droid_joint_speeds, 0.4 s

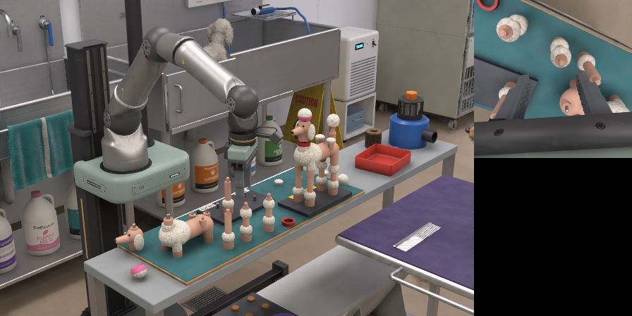R joints 10 38 2 70 -1 72 -36, 651 -92 149, 0 0 -100, 47 -88 0, 52. Torso joints 484. Base. Camera 1759 -1241 867, -65 66 -37, 72 70 -1

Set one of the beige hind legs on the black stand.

[0.02, 0.11, 0.01, -0.16, -0.01, 0.05, -0.09, 0.50, 0.000, 0.000, 0.000, 0.000]
